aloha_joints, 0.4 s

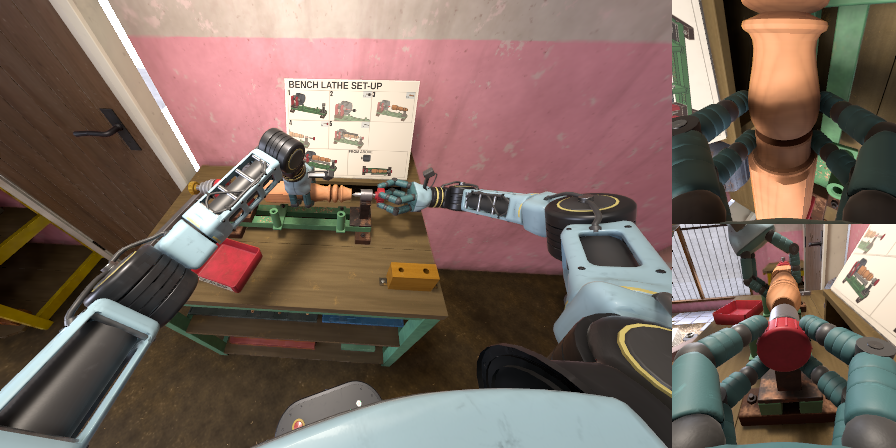R joints 73 58 -111 58 22 75 148, 555 -290 146, 34 94 -1, 94 -34 -7, 23, tips 19 -20 130, 19 20 130, -19 19 130, -19 -19 130. L joints 69 -5 -59 57 42 -78 31, 627 -82 152, 42 -21 -88, -83 30 -47, 46, tips 19 31 130, 19 -31 131, -19 -29 131, -19 28 130. Torso joints 690. Base. Head -16 49. Camera 130 -26 587, 62 -18 -76, -28 -96 0
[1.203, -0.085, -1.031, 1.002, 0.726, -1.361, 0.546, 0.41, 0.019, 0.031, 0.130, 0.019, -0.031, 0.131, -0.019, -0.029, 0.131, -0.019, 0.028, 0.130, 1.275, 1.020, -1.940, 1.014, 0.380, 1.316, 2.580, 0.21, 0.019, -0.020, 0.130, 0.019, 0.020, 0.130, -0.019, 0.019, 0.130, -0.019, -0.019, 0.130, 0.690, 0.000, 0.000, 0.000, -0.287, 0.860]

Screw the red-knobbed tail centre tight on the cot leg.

[1.204, -0.080, -1.030, 1.004, 0.725, -1.364, 0.544, 0.28, 0.019, 0.008, 0.124, 0.019, 0.007, 0.116, -0.019, 0.006, 0.117, -0.019, -0.006, 0.116, 1.268, 1.022, -1.930, 1.021, 0.381, 1.313, 2.663, 0.39, 0.019, -0.029, 0.130, 0.019, 0.031, 0.130, -0.019, 0.031, 0.131, -0.019, -0.031, 0.130, 0.690, 0.000, 0.000, 0.000, -0.287, 0.860]
